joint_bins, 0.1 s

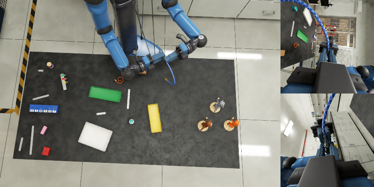R joints 2 -10 111 86 -93 3, 369 -3 317, 0 100 -7, 13 -7 -99, 21. L joints 2 -5 106 86 -93 4, 405 6 322, 0 -100 -7, -13 -7 99, 11. Torso joints 830. Base. Camera 734 -350 1516, -19 11 -98, 48 88 0

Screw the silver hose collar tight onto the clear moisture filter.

123 132 102 159 125 107 0 123 132 100 160 124 106 0 128 128 128 128
